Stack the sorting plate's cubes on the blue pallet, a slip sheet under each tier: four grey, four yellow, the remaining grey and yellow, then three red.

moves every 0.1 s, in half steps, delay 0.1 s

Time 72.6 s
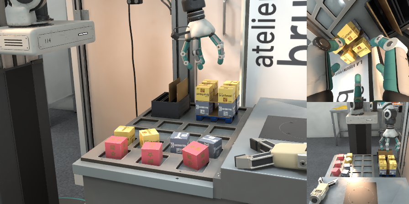C516 R542567583522597492547496588105t500439647i557481647m536550647r465549646l443481647e458436576

R451496507496510477500t500489500i511497500m507509500r493510500l489496500
R458498508496510481500t500489500i510497500m507509500r493509500l489497500
R465498506496508484500t500493500m504506500
R466498505496508484500m502503500r498503500
R465500504496508484500
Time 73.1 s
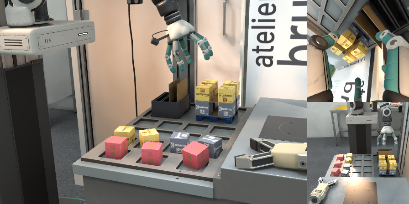C516 R532566585539591485552491585136t500424647i571477647m545562647r455561647l428477647e447428578

R466504505497506483500
R468508504497506483500
R470508503496508484500
R468514504495510482500
R468524504494510478500
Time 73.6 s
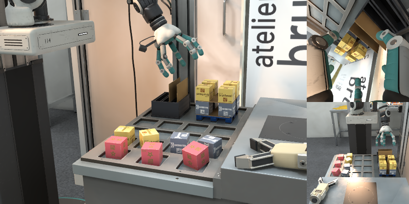C516 R524568586552583479556486582137t500424647i572477647m545562647r455562647l427477647e444427582

R471532505495510475500
R481534504499506482500
R489530501500502491500
R496516498
hold
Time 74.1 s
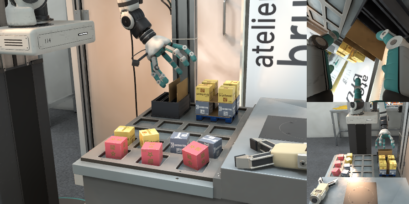C516 R519576587562574474558480579137t500424647i572477647m545562647r455562647l427477647e449432589

hold
R497500499
R500510500
R500522500500502500500
R500528500
R497526499
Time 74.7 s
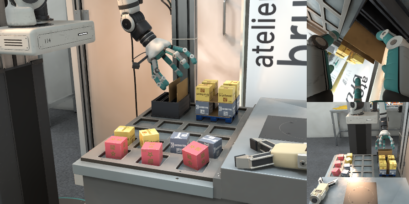C516 R520578587562574474558480579137t500424647i572477647m545562647r455562647l427477647e452435591

R497516499
hold
R499500498
hold
hold
R497498499
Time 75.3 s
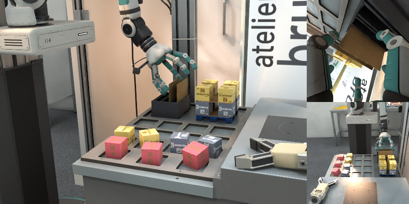C516 R520583587562574474558480579137t500424647i572477647m545562647r455562647l427477647e455438592

Rt500506501m497496501
Rt500507501
Rt500507501m497496501
Rt500507501m497496501
Rt500507501m497496501
Rt500507501m497496501
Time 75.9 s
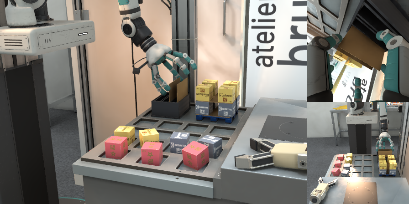C516 R520583587562574474558480579128t500432648i572477647m542558648r455562647l427477647e455438592

Rt500507501m498495501
Rt500507501
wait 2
R498482501
R498462501
R497436499
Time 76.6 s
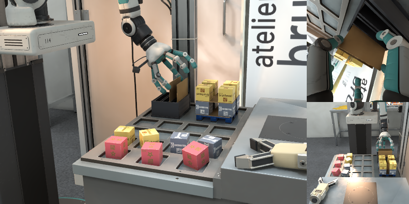C516 R520581587562574473558480579126t500435649i572477647m542558648r455562647l427477647e454437592

R499418498
R506420494504500507500
R512434493508500514500
R517442490507500517500
R519446489507500517500
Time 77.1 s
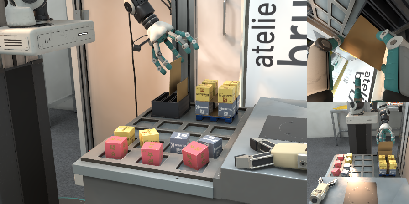C516 R521564587558578475559481578126t500436649i572477647m542559648r455562647l427477647e440425583

R523454487507500517500
R529460486506500515500
R531464485506500515500
R532464484507500517500
R544478480508498518500
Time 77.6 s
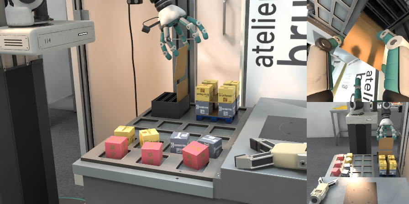C516 R528551583544588481563485577126t500436649i572477647m542559648r455562647l427477647e434421577

R559496474509498520500
R568506466510500522500
R578510463511500524500
R586514460511500524500
R566520470507500517500
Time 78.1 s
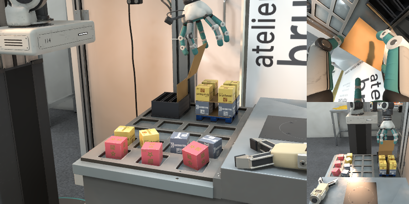C516 R545552575525596490565491576126t500436649i572477647m542559648r455562647l427477647e447428573

R534520483
R508512493
hold
R499498498500500500500
hold
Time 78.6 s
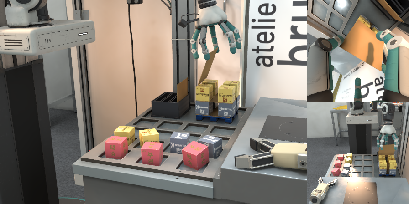C516 R553556572520598492565493576126t500436649i572477647m542559648r455562647l427477647e457435571

hold
R497504499
R499510498
R508512493502500503500
R519512489504500507500
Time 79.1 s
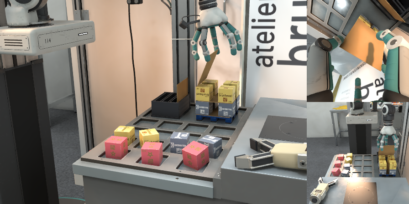C516 R553557572519598492565493576126t500436649i572477647m542559648r455562647l427477647e458436571

R534520483507500512500
R542532481508500518500
R547544478509498520500
R545552479510498522500
R537556484510500522500
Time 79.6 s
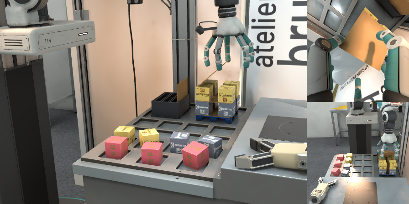C516 R563566568504600499565498576126t500436649i572477647m542559648r455562647l427477647e470449568

R527558487508500518500
R516552491507500517500
R509542495505500513500
R502524496504500507500
hold
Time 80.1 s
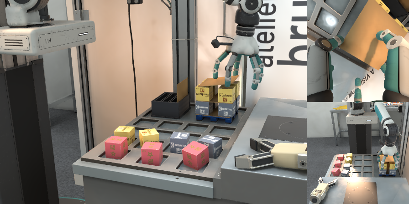C516 R569579565488599505565504576126t500436649i572477647m542559648r455562647l427477647e483473564

hold
hold
R500504500t500504500m498496501
R500510500t500501500m499499500
R499510498t500499500m501500500
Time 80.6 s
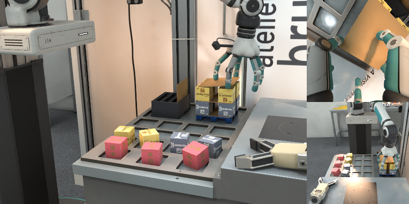C516 R569581565487599506565504576126t500436649i572477647m542559648r455562647l427477647e484475564

R499502498i501500500r499501500l499500500
Rt500499500i502499500m501500500l498499500
R497496499t500499500m501501500r499502500
R496480500498500497500t500497500i504499500m502503500r498503500l496499500
R496460500496500493500t500496500i504499500m502504500r498503500l496499500
R496442500495500487500t500491500i503499500m503504500l498499500
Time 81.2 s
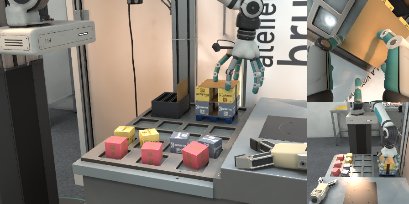C516 R569582565488599506565504576130t500434649i574476647m543560648r454563647l426476647e484475564

R495440499494500485500t500490498m502503499
R495458499496500489500t500491498
Rt500494498m501501499
hold
Rt500498499
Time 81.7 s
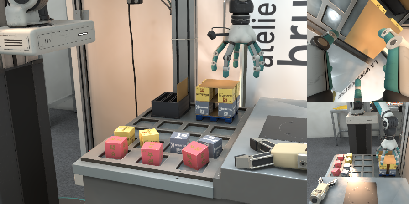C516 R569570565498600502565500576144t500421648i577475647m547565647r453566647l423475647e478462565

R496498498t500502499i499500500r501499500l501500500
R486498487500498500500t500506500i496501500m498497500r503496500l504501500
R474504471500494500500t500509500i493502500m496494500r505493500l507502500
R454510448500490500500t500510500i490503500m495492500r506492500l510503500
R439514429499486498500i490503500m494492500r506491500l511504500
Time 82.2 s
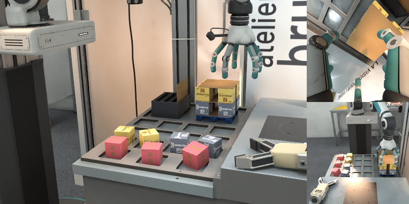C516 R567571562497600502564501577136t500425647i574476647m545563647r455562647l426476647e478461564

R431516419499484498500t500505500i490503500m494492500r506491500l511504500
R427518417499482498500t500504500i490504500m494492500r507490500l510504500
R426518415500482500500t500505500i489504500m494491500r507490500l510503500
R426518415500484500500t500506500i489504500m494491500r507490500l511503500
R428518414499484498500t500507500i489503500m494491500r507491500l511503500
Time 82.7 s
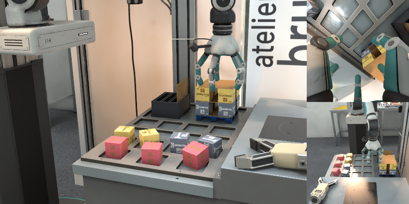C516 R551576544499600501553500585112t500434647i560481647m537552647r464550647l440481647e470451554

R426520415497484499500t500508500i489503500m494491500r507491500l511504500
R426518415497484499500t500508500i489503500m493491500r506491500l511504500
R427520417499482498500t500509500i495502500m494491500r503496500l505502500
R429520416499482498500t500510500i495502500m497495500r503496500l505502500
R429526416498484501500t500511500i496501500m497496500l503501500
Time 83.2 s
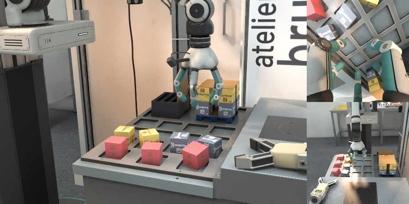C516 R530582520500600501538499593080t500446647i544486647m527538647r474536647l457486647e463446543

R436540424498484501500t500502500i495502499m497496499r503496499l505501499
R446554437499484498500t500504499i490503498m494492498r505493498l509503498
R465552462499490498500t500503500i499500500m500500499r499500500l501500500
R484538484t500504499i498501499m499499499r501499499l502501499
R496520498t500502500i504499501m503504501r498503501l496499501
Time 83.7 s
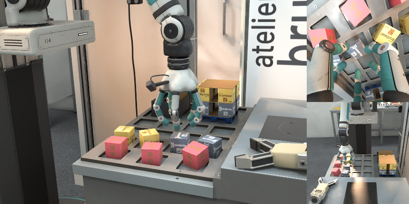C516 R516593502500600501525499597064t500456646i536488646m522530646r478531646l464488646e461449532

hold
hold
hold
R501512502t500503500i496501500m497497500r502497500l504501500
R503524501t500504500i495502500m497496500r503496500l505501500
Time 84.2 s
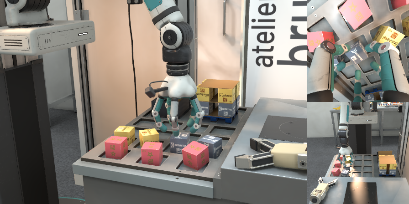C516 R515596502500600500525500597067t500458646i539487647m525534647r476533647l460487647e462451531

R501530502500498500500t500504500i495502500m497496500
R500528500t500504500i495502500m497496500r503496500l505502500
R498520501t500504500i495502500m497496500r503496500l505502500
R497512499t500504500i495501500m497496500r503496500l505502500
Rt500504500i495501500m497495500r503496500l505502500
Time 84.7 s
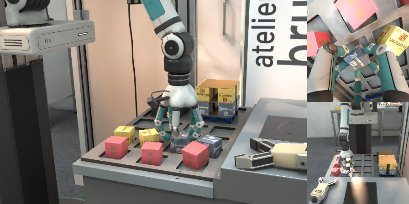C516 R516603502500600500524500597055t500464646i533490647m521528647r480528647l467489647e465456530

R497500499t500499500i499500500m499498500r500499500l505502500
R498500501t500502499i496501498m498497498r502497498l503501498
Rt500505498i491503496m495493496r505493497l508502496
Rt500509497i487504495m493490495r507490495l512503495
Rt500509497
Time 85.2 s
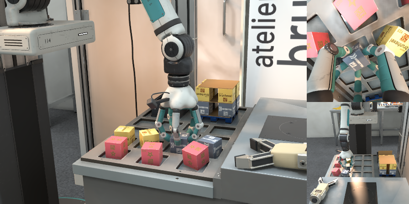C516 R516604502500600500524500597049t500465646i530490646m518526646r482525646l470490646e466457530

R497496499i488504495r504491496l512504495
R497482499m496491497
R500466504r503491497l512503495
R510448529500504500500i488503495m497491497
R519440558500506500500
